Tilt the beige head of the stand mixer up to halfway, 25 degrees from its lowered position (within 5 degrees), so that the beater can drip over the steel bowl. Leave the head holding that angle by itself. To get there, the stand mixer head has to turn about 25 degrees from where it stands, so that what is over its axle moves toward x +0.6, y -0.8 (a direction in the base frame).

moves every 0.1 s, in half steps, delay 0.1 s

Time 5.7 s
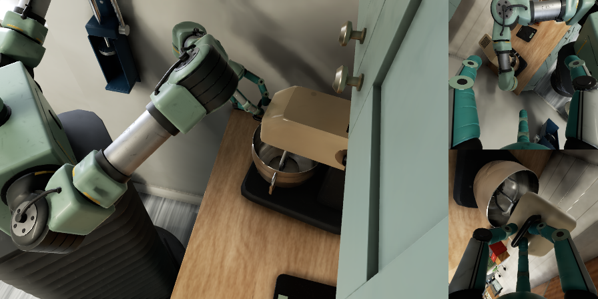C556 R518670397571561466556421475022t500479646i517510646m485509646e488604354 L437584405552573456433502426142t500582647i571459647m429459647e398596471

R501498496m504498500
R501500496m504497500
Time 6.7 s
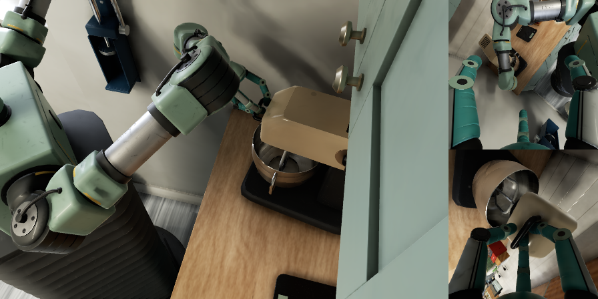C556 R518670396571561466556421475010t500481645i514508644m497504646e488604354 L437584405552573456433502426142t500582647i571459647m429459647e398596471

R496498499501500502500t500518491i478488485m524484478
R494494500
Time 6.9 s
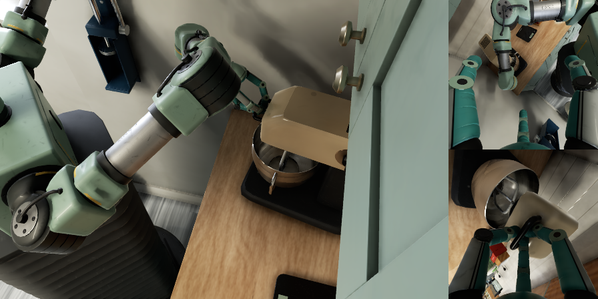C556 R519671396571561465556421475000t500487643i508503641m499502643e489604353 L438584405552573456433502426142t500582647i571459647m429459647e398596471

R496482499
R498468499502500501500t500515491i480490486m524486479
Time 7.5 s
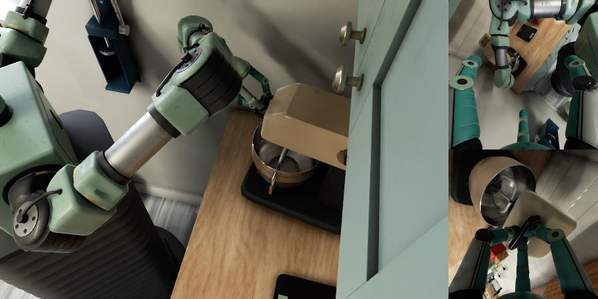C556 R521665395569564466558423474000t500486644i508501642m498499644e489601351 L438584405552573456433502425142t500582647i571459647m429459647e398596471

R525394487504500507500m525487478e494456464
R529396485504500507500i479492485e493460467
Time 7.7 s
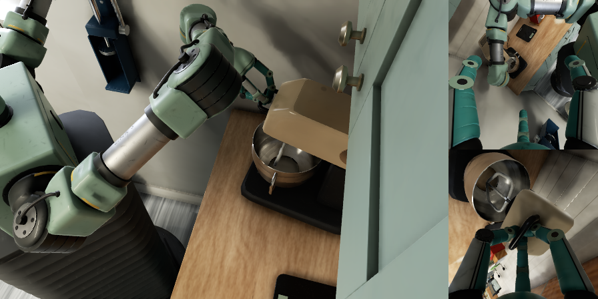C556 R523658394568566467560425473000t500486644i508501642m498499644e489598347 L438584405552573456433502426142t500582647i571459647m429459647e398596471

R531406483504500507500e491464469
R529416484504500505500t500518490e492470473
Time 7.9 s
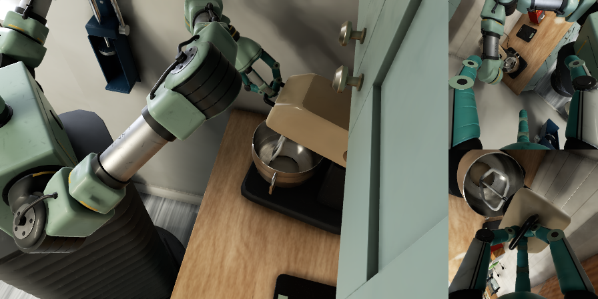C556 R526650393566568467562426473000t500487644i508501642m499499644e488594344 L438584405552573456433502426142t500582647i571459647m429459647e398595471

R523432487504500505500e493478481
R516446489e495486489
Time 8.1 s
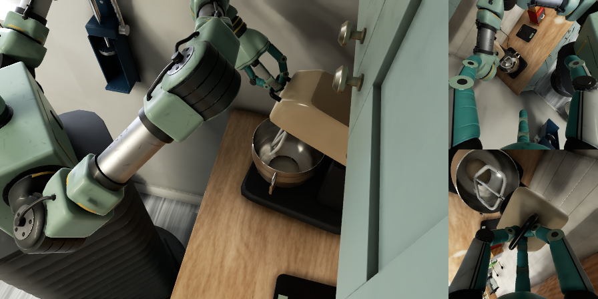C556 R529645391565569468563428472000t500487644i508501642m499499644e488592341 L438584405552573456433502426142t500582647i571459647m429459647e398596471

R507462494m526487478e495492497
R499474498502500499500e496498501
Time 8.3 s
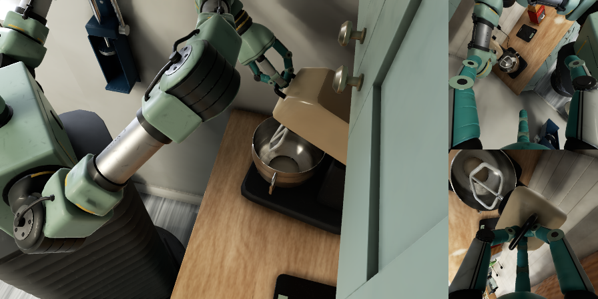C556 R531642391564570468564429472000t500487644i508501642m499499644e487590340 L438584405552573456433502426142t500582647i571459647m429459647e398596471

Ri478491485e497500505
Rm526487477
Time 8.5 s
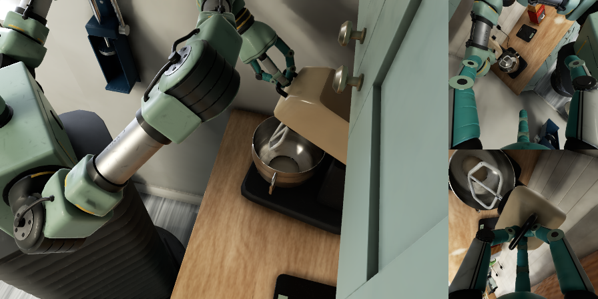C556 R531641390564570468564429472000t500487644i508501642m499499644e487590339 L438584405552573456433502426142t500582647i571459647m429459647e398596471

R492486500
Rt500519489i478491484
R494492500500500500500
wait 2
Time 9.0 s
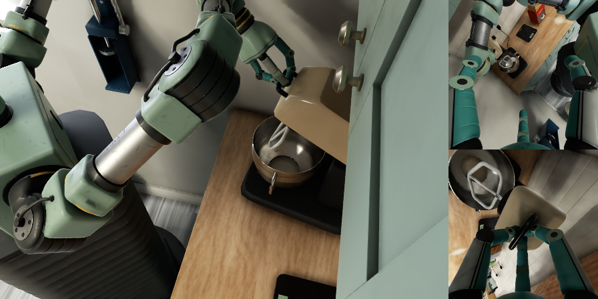C556 R531641390564570468564429472000t500487644i508500642m499499645e487590339 L438584405552573456433502426142t500582647i571459647m429459647e398596471

hold
R496496499
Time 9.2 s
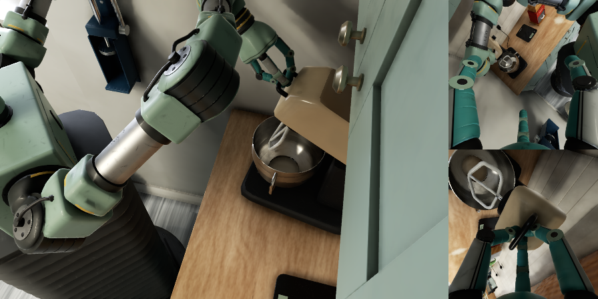C556 R531641390564570468564429472000t500488644i508501642m499499645e487590339 L438584405552573456433502426142t500582647i571459647m429459647e398596471

Rt500514492i482493488m521490482
Rt500502498i496501498m502500495
Rt500490502i511509503m484510501
Rt500488503i514511504m479512502
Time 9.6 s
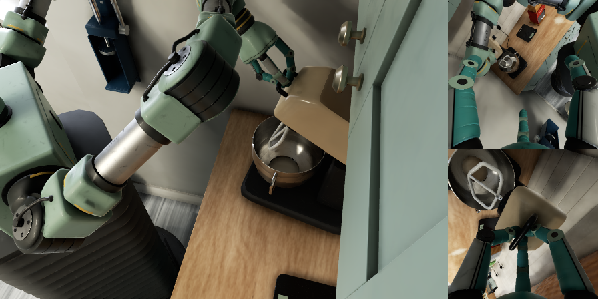C556 R531641390564570468564429472001t500487644i509502643m497500644e488590339 L437584405552573456433502426142t500582647i571459647m429459647e398596471

Rt500487503m481511503
Rt500494501m489506502
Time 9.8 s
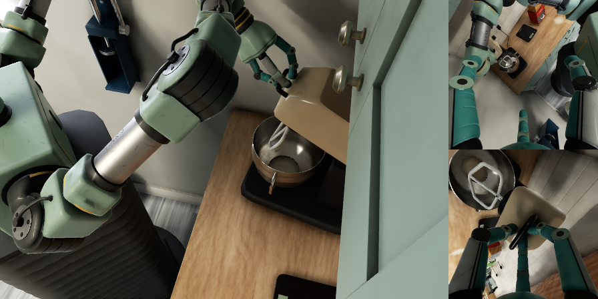C556 R531640391564570468564429472023t500478646i518509645m484508645e487590339 L437584405552573456433502426142t500582647i571459647m429459647e398596471

Rt500499500m497503501
Ri501501500m500501500
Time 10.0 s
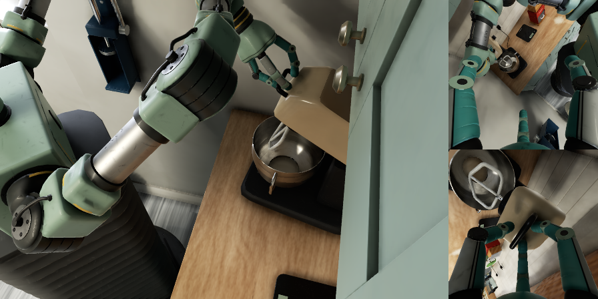C556 R531640391564570468564429472034t500474647i522511646m478512646e487590339 L437584405552573456433502426142t500582647i571459647m429459647e398596471

R488490501501500498500i500501500
R471476508501500496500t500498500i501502500m499501500
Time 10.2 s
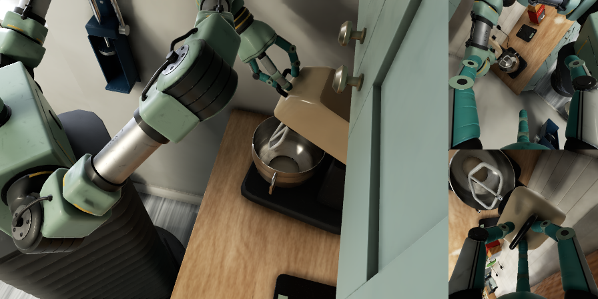C556 R531641391564570468564429472034t500475646i522512646m478512647e487590339 L437584405552573456433502426142t500582647i571459647m429459647e398596471

R440468523500500494500t500492500i507505500m493504500
R411468538498500492500t500498500i502501500m498501500
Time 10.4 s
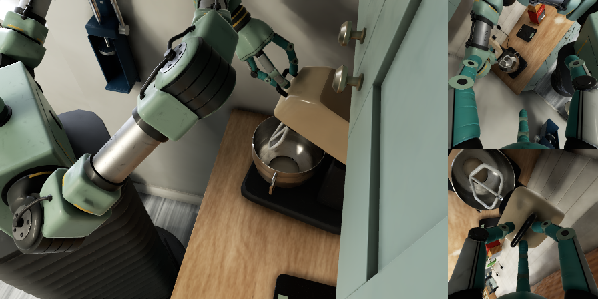C556 R529639392565569469563428471036t500474646i522513646m478513647e486589340 L438584405552573456433502426142t500582647i571459647m429459647e398596471

R389482550496500493500t500492500i507504500m493505500
R380498555496500493500m496503500
